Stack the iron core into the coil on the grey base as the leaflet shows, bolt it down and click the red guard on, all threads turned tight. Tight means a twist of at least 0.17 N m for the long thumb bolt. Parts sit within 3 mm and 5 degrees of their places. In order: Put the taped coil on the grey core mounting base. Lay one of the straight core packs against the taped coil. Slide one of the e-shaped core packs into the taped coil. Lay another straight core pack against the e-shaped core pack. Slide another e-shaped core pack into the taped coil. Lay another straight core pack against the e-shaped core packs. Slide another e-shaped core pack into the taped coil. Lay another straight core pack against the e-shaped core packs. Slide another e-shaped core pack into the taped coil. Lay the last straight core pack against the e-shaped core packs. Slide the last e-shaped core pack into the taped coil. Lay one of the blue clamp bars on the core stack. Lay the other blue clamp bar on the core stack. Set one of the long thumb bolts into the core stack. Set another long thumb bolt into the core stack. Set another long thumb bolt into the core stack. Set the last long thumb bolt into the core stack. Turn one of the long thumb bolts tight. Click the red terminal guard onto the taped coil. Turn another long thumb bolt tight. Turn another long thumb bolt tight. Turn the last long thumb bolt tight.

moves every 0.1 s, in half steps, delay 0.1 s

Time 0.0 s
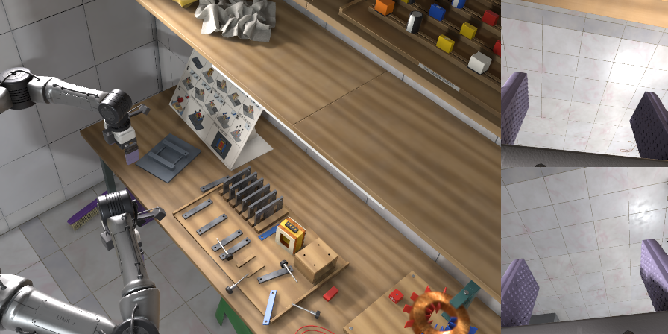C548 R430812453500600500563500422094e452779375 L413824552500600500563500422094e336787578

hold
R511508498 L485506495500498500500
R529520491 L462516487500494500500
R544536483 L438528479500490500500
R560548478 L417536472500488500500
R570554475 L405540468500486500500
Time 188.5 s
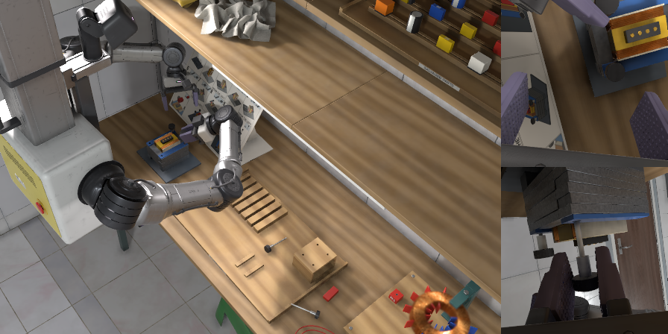C548 R452857603415552508491500400022e488826518 L449844625511591459403500474094e362800639

R500512500
R500512500e502498501
R500512500
R500510500
R500510500
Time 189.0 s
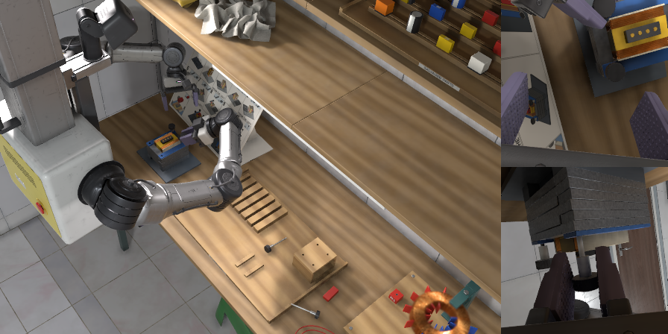C548 R452860603415552508491500400022e487826518 L449844625511591459403500474094e362800639

R500512500
R500512500
R500512500
R500510500
R500506500
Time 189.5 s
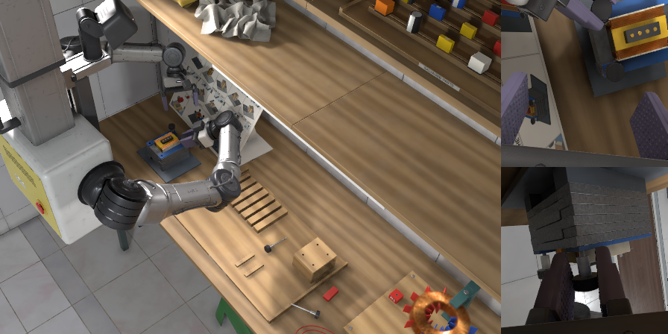C548 R452863603415552508491500400022e486827518 L449844625511591459403500474094e362800639

hold
hold
R500500500
hold
hold
hold
R500500500500500500512
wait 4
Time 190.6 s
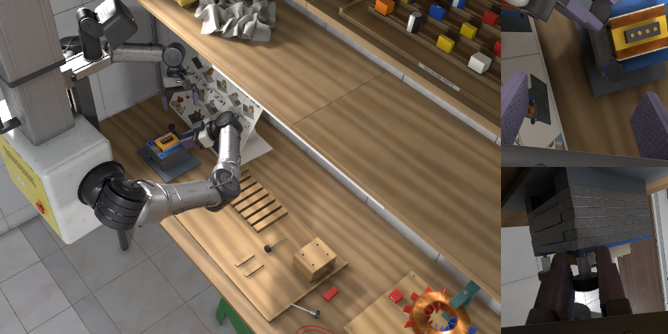C548 R452863603415552508491500400026e486827518 L449844625511591459403500474094e362800639

hold
R503494499
R514476497
R528462490
R542464471499502497500
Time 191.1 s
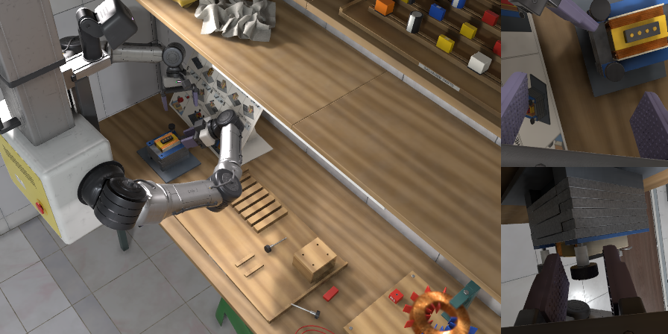C548 R454860602415552508491500400034e487826518 L449844625511591459403500474094e362800639

R551472447500502496500
R558484426498504495500
R561492412498504495495
R563498407498504495500e551496404
R563502407498504495500
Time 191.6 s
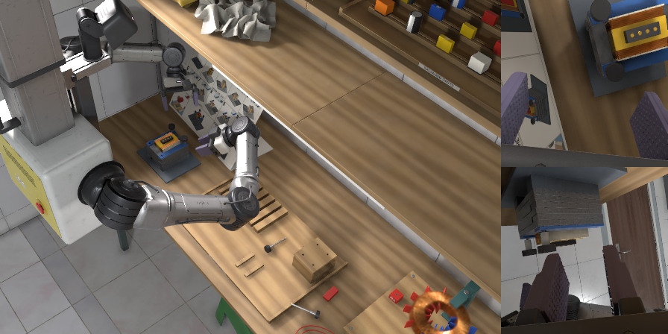C548 R469854584418556510488499401034e500826501 L449844625511591459403500474094e362800639

R561504408498504495500
R559506407498504495500
R560508405498504495500
R561508406498504495500
R560508405498504495500
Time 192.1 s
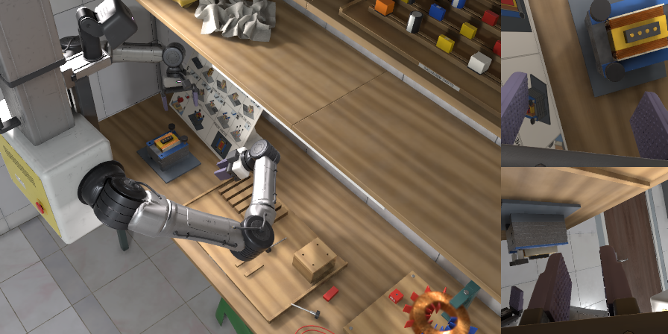C548 R486856559422561513483499401029e510824475 L449844625511591459403500474094e362800639

R559508407498504495500
R559510407498504495500
R559510407498504495500e509472419
R558510405498504495500e505468422
R560510405498504495500
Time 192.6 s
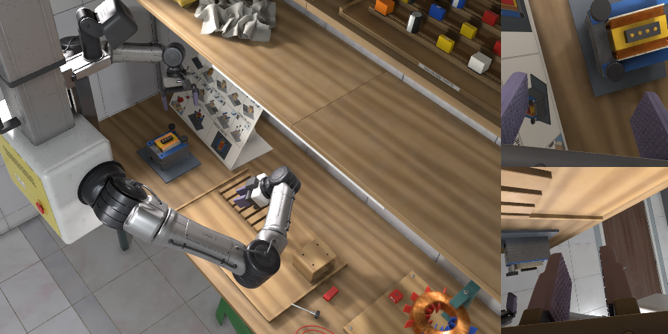C548 R502858533426565515478498402029e513819451 L449844625511591459403500474094e362800639

R559512407498504495500
R559512407498504495500
R559512407500504494500
R560512405500504494500
R557512407498504495500
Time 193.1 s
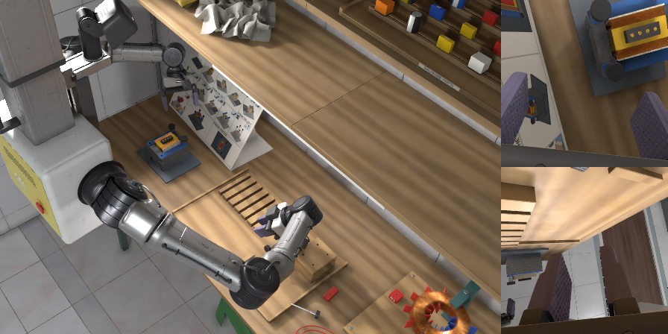C548 R519861508430569518474499403029e511811432 L449844625511591459403500474094e362800639

R559514407498504495500
R559516407498506495500
R561516408498506495500
R561518408499504493500
R562518411499504493500
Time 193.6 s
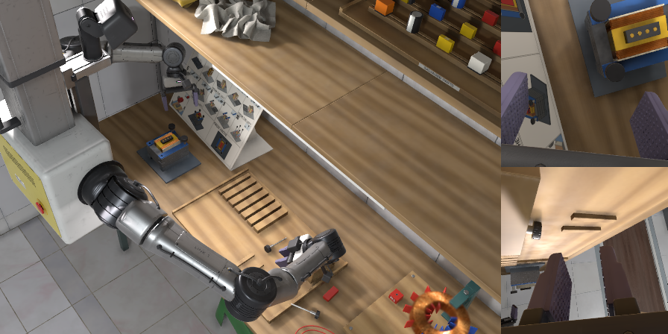C548 R535865482434573520469499405029e509804421 L449844625511591459403500474094e362800639

R562520411498504495500
R562522411498506495500e503496503
R560522416499506493500
R554518425
R542516444500502496500
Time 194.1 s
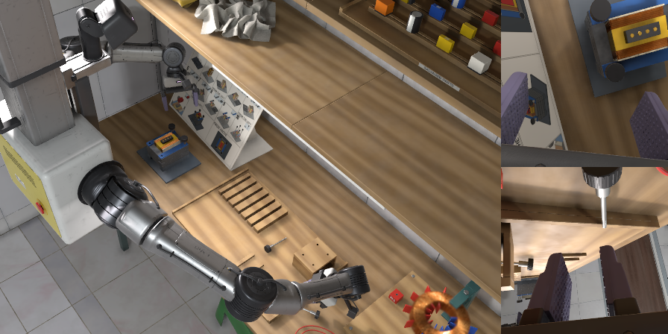C548 R552870458439576523465500406029e509803421 L449844625511591459403500474094e362800639

R528512464499502497500
R513506484
hold
hold
hold
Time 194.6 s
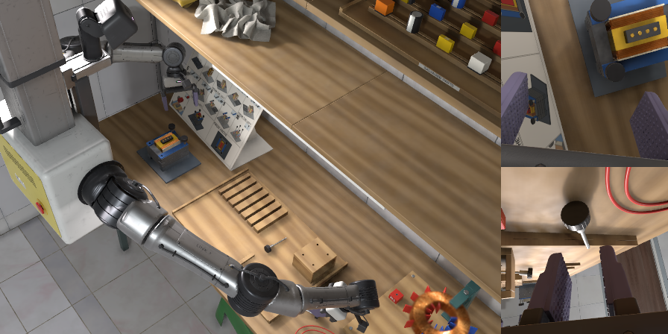C548 R557872451440577523464500407029e510806425 L449844625511591459403500474094e362800639

R500518500
R500534500
R499538502 L499500502
R499534502
R500528500
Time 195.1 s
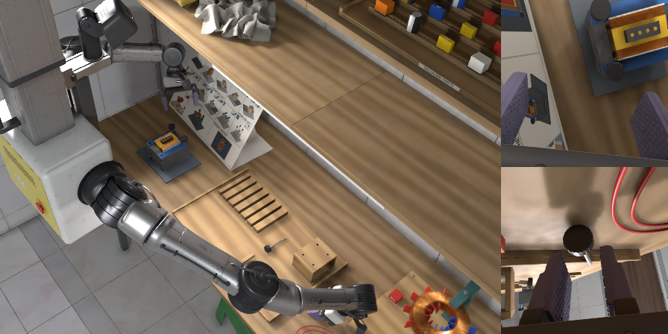C548 R557879451440577523464500407029e511809429 L449844626511591459403500474094e362800639

R500520500
R500510500
hold
hold
R500500500501500498471
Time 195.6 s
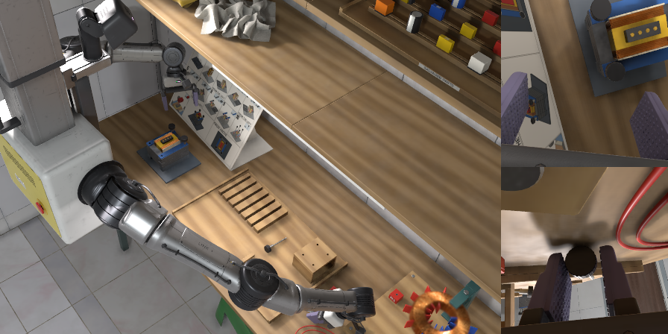C548 R557882451440577523464500407029e511812432 L449844625511591459403500474094e362800639

hold
hold
hold
hold
hold
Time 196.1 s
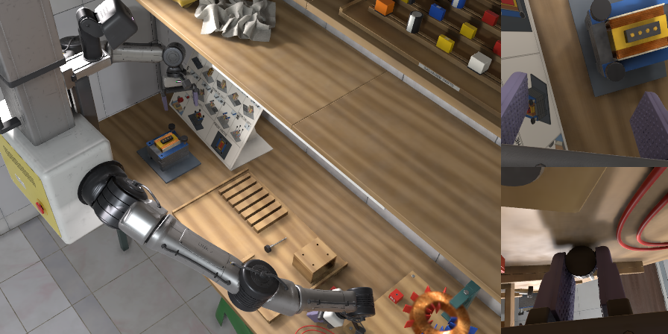C548 R557883451441577523464500407022e511812431 L449844625511591459403500474094e362800639

R500496500 L498498499502500501500
R499478502 L488494497508500501500
R494460509501500498500 L478488496516500504500
R478456528508496490500 L470482494521500506500
R462462547516492483500 L464478492527500507500
R449466563517490479500e480446432 L458474492531500508500
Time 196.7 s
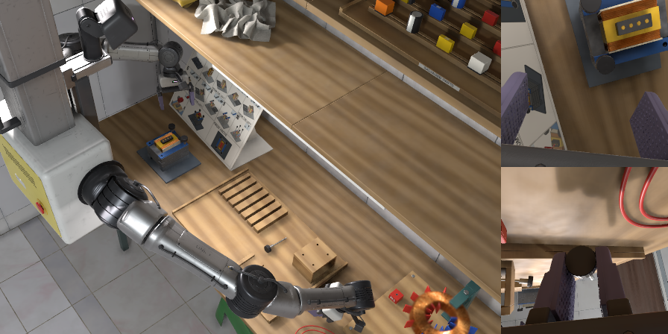C548 R555876454444579524465504406022e509806422 L445841625508595469403500474094e359797640

R441468578518488477500 L455472493533500509500
R437470582520488478500 L455472495533500509500
R434474583519488480500 L454472492533500509500
R432476583517490479500 L454472492535500510500
R434478583516490476500 L455472493535500510500
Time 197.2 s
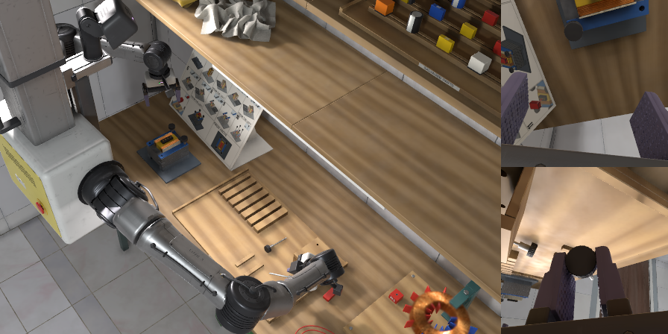C548 R539868474458585531479524405022e504794409 L432834622501600500403501474094e353790642

R436478584516488476500 L456472491532500511500
R434480583513488477500 L458474492530500510500
R434480583513488477500 L467478495525500508500e501476503
R434482583513488477500 L475484497517500505500e499478502
R434482583513488477500 L486492497509500504500e502486501
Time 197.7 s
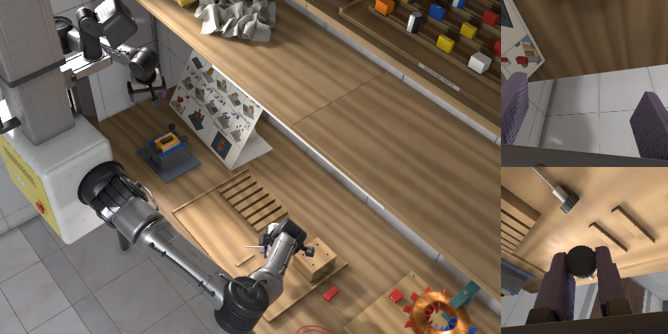C548 R520862496473588539496539408022e504793407 L421827620493595529403500474094e351784642

R434482583512488477500 L496498499504500501500e502492501
R434482583510488476500
R434482583510488476500
R433484581510488476500
R433484581510488476500e512560567
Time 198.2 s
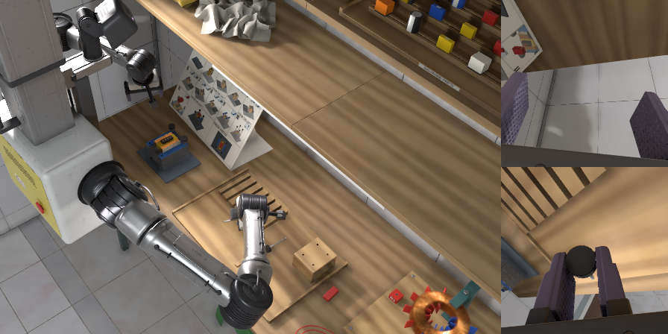C548 R502857519488588546516547413022e507804417 L420826620491594533403500474094e351782643

R433482581510488476500e509562579
R433482581510488476500e505566590
R431484580508490475500e499566599
R431484580507490473500
R429482579507488473500
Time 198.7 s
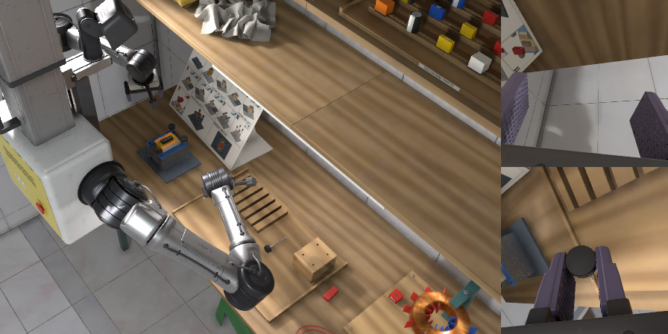C548 R484853541503585553537548420022e508822439 L420826620491594533403500474094e351782643

R430482578506488474500
R428482577506490474500e479540623
R426482576504490474500e473530627
R426480576505490472500e466520627
R425480573505490472500e460512622
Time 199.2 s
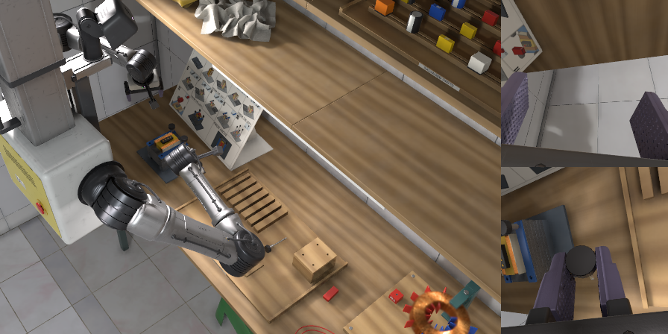C548 R464848562518579558556540428022e503834472 L420826620491594533403500474094e351782643

R426484572503490471500e454504620
R423484573503490471500e451496616
R423486575503490471500e446490612
R423488573503490471500e442484606
R424494571502490468500e439480598
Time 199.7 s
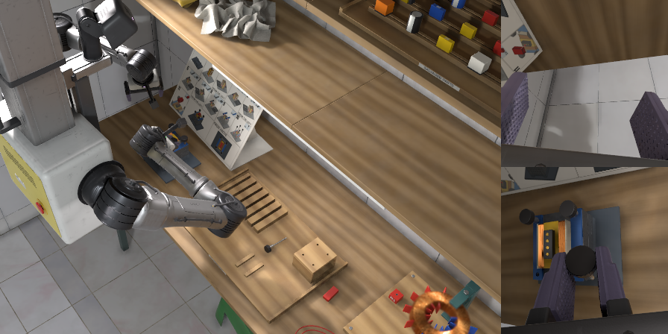C548 R443843582533570563571525435022e490835505 L420826620491594533403500474094e351782643

R424498571501490466500e433476592
R432506563499490470500e437476576
R443512550500492474500
R466522532501494481500
R484530513
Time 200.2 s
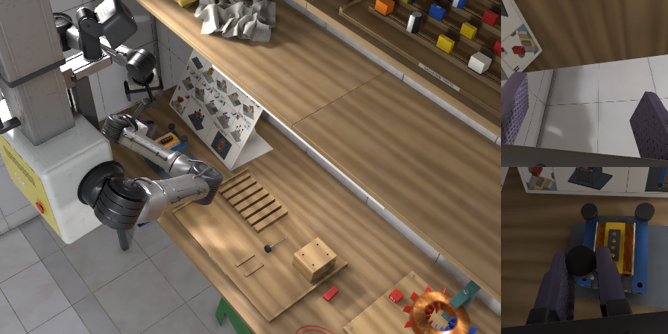C548 R424844600547558567581503441022e472829528 L419826620491594533403500474094e351782643

R497524503
R500510500498500499500
hold
hold
hold
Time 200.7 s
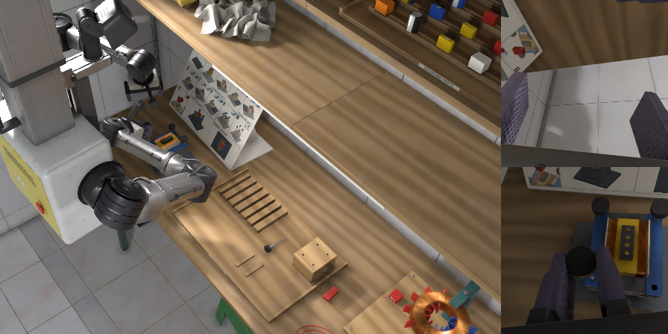C548 R422848602548556568582500442022e469830529 L420826620491594533403500474094e351782643

R501504498
R500508500499500502500
R500512500
R500512500
R500512500
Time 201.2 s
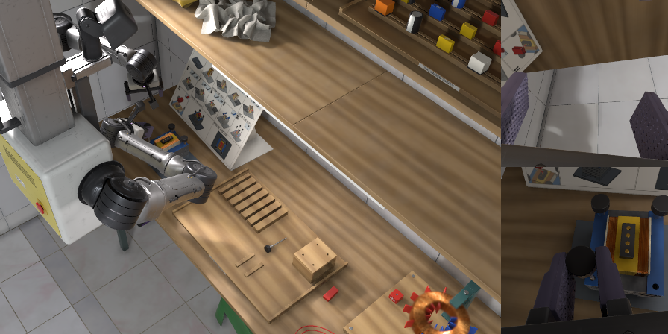C548 R422850602548556567582500442022e469831528 L420826620491594533403500474094e351782643

R500512500
R500512500
R500512500
R500512500e502498501
R500512500
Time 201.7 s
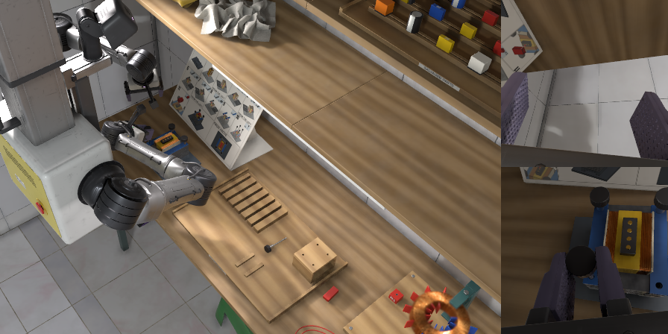C548 R422853602548556567582500442022e469832527 L420826620491594533403500474094e351782643

R500510500
R498510499
R500510500
R500512500
R500512500
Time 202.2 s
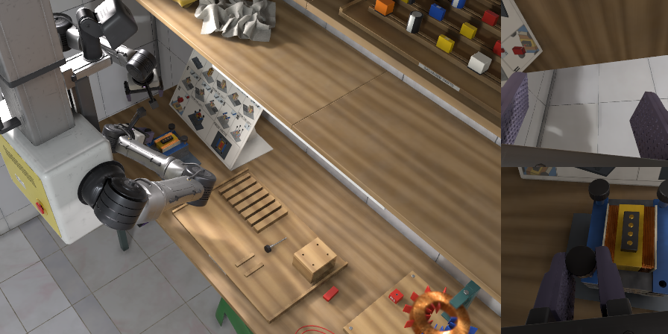C548 R422856602548556567582500442022e469833527 L420826620491594533403500474094e351782643

R500512500
R500510500
R500510500
R500512500
R500512500
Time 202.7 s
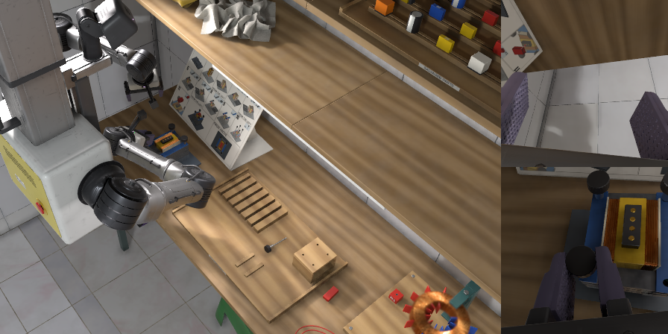C548 R422859602548556567582500442022e468834526 L420826620491594533403500474094e351782643

R500510500
R500510500
R500512500
R500512500
R500510500
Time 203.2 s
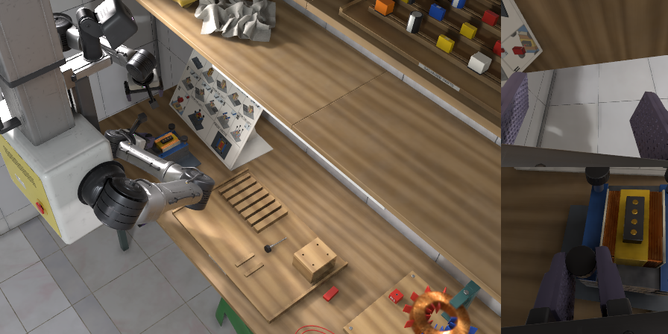C548 R422862602548556567582500442022e468835525 L420826620491594533403500474094e351782643

hold
hold
R500500500
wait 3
R500500500500500500512
hold
hold
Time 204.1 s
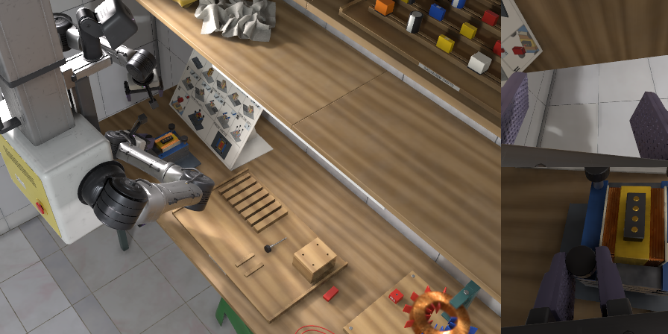C548 R422863602548556567582500442022e468836525 L420826620491594533403500474094e351782643

hold
R499496497
R493478491
R491462479499500502500
R509462463496502505500
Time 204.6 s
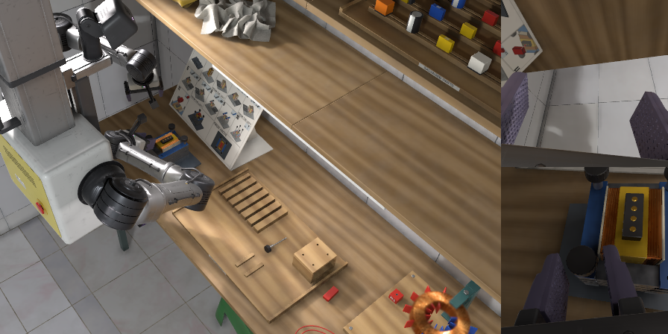C548 R421861601548556567582500442034e468835525 L420826620491594533403500474094e351782643

R534474447491504507508e543498472 L500500500
R561488434489504511500e562500452
R577498427488504513500e574502435
R582506425486506514500e574502422
R583510428487506512500e570500418
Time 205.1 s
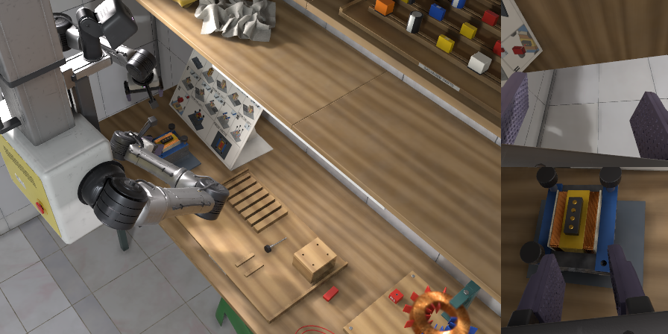C548 R432855586544565562580502440042e481835515 L420826620491594533403500474094e351782643

R582512430488506513500e568496411
R583514428488504513500e563490407
R583514428487504510500e560484405
R583514428487506510500e555478401
R581514431489506511500e548472401
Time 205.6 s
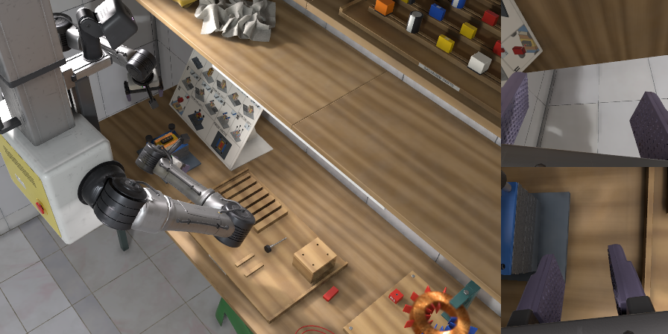C548 R455858566538577551577504436042e499833490 L420826620491594533403500474094e351782643

R582516430489506511500e545466398
R582518430487506510500e538464399
R582514430487506510500e531460401
R580516429487504510500e527454401
R580516429489504511500e519450404
